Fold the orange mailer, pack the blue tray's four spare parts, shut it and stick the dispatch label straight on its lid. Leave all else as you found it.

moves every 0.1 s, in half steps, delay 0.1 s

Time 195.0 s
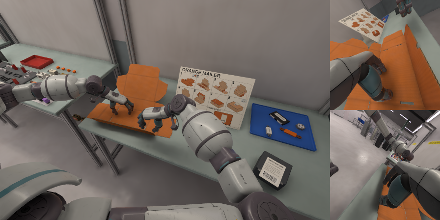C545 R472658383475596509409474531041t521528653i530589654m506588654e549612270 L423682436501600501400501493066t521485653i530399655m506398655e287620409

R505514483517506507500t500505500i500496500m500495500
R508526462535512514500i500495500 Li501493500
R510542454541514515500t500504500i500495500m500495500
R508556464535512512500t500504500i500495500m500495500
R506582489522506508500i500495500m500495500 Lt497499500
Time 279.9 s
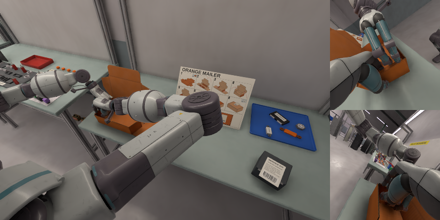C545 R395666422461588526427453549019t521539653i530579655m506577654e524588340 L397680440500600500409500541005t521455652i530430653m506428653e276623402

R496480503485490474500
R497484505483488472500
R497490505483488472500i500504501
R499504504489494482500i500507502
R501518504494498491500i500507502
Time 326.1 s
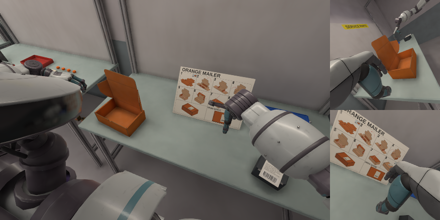C545 R571646377500600500553500585086t521505653i530611655m506611654e599592246 L360647450542591501409542497044t521475653i530410654m506410654e275586351

L468500504 B504485500
L470500505 B504485500
L470500505 B504485500
L472500505 B503486500
L474500504 B503487500
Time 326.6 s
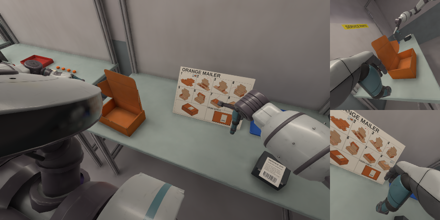C545 R579646375500600500553500585086t521505653i530611655m506611654e607592245 L360647450542591501409542497044t521475653i530410654m506410654e283585348

L474500504 B503488500
L474500504 B503488500
L476502504 B503489500
L480502503 B503489499
L482500503 B502490499
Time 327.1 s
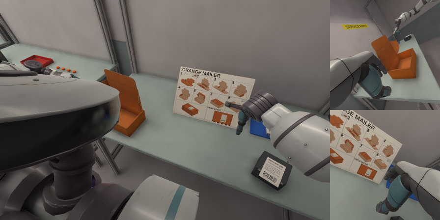C545 R586646374500600500553500585086t521505653i530611655m506611654e614592243 L360647450542591501409542497044t521475653i530410654m506410654e289584347

L482500503 B502491500
L482500501 B502492501
L484500503 B502493500
L489500504 B502494500
L490500502 B501495500
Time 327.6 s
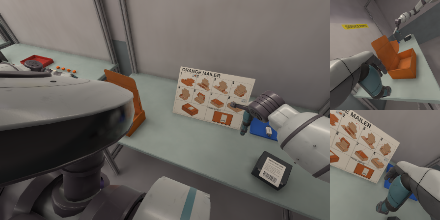C545 R590646373500600500553500585086t521505653i530611655m506611654e618592243 L360647450542591501409542497044t521475653i530410654m506410654e294584346

L490500502 B501496500
L492500499 B501496500
L494500501
B500498500
hold
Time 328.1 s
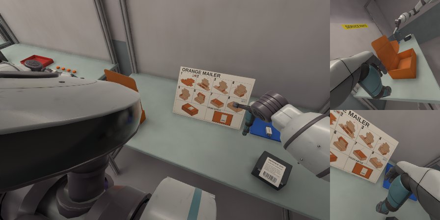C545 R592646373500600500553500585086t521505653i530611655m506611654e621592242 L360647450542591501409542497044t521475653i530410654m506410654e296584346

hold
hold
E494502
E475507
E453512
E444514
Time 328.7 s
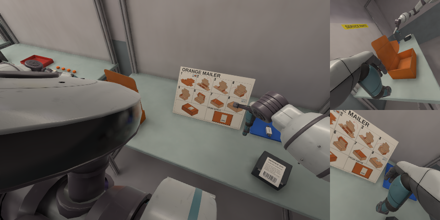C545 R592646373500600500553500585086t521505653i530611655m506611654e621592242 L360647450542591501409542497044t521475653i530410654m506410654e296585346

E456511
hold
hold
hold
hold
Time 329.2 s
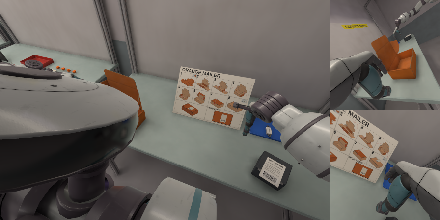C545 R592646373500600500553500585086t521505653i530611655m506611654e621592242 L360647450542591501409542497044t521475653i530410654m506410654e296585346

hold
hold
R553502517500510500500
R606504533500520500500
R633506541500524500500
R632506544500524500500
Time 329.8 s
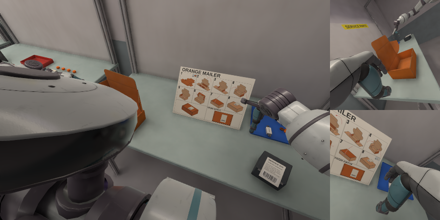C545 R606646377499600500560501580086t521505653i530611655m506611654e621592243 L360647450542591501409542497044t521475653i530410654m506410654e296585346

R629506547502526499500e501502543
R625508553501528497500e500504556
R619510564501530497500e498508572
R613516576501530497500e495512589
R610520584501532497500e489514602
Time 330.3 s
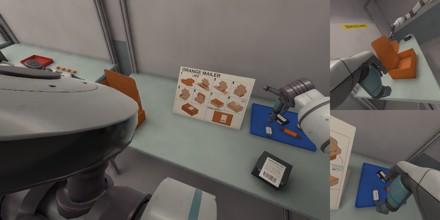C545 R638649391498600500578502563086t521505653i530611655m506611654e621594256 L360647450542591501409542497044t521475653i530410654m506410654e296584346

R608522584500532496500e483514614
R604526586500532496500e475514619
R596530583502530495500e469514620
R573548564502520495500
R547564539500510496500
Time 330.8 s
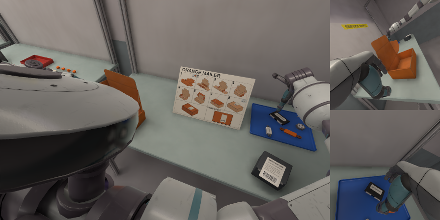C545 R664656412498600499592502540086t521505653i530611655m506611654e616597286 L360647450542591501409542497044t521475653i530410654m506410654e296585346

R524548516
R509518505503502497500
hold
hold
hold
